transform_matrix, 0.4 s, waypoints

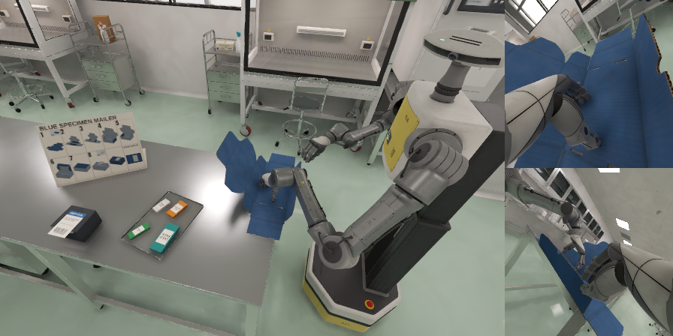R 411 -153 94, 41 42 -81, 56 58 59, 7, tips 17 39 134, 25 62 136, 7 62 135, -11 63 131. L 555 63 18, 1 0 -100, -60 80 -1, 78, tips 11 -4 134, 25 -98 135, 7 -99 135, -11 -99 132. Base. Camera 427 874 894, 20 -72 -66, -96 -29 3
right matrix: -0.719 0.561 0.410 0.411 0.695 0.582 0.423 -0.153 -0.002 0.589 -0.808 0.094; gripper: 0.007; thumb: 0.017 0.039 0.134; index: 0.025 0.062 0.136; middle: 0.007 0.062 0.135; ring: -0.011 0.063 0.131
left matrix: -0.803 -0.596 0.010 0.555 -0.596 0.803 -0.002 0.063 -0.007 -0.008 -1.000 0.018; gripper: 0.078; thumb: 0.011 -0.004 0.134; index: 0.025 -0.098 0.135; middle: 0.007 -0.099 0.135; ring: -0.011 -0.099 0.132
base: 0.000 0.000 0.000

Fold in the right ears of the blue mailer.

right matrix: -0.832 0.429 0.352 0.430 0.555 0.640 0.531 -0.190 0.003 0.637 -0.771 0.038; gripper: 0.002; thumb: 0.017 0.042 0.134; index: 0.025 0.059 0.135; middle: 0.007 0.058 0.135; ring: -0.011 0.057 0.131
left matrix: -0.803 -0.597 -0.002 0.555 -0.597 0.803 -0.007 0.062 0.006 -0.004 -1.000 0.010; gripper: 0.079; thumb: 0.012 -0.007 0.134; index: 0.025 -0.099 0.135; middle: 0.006 -0.108 0.136
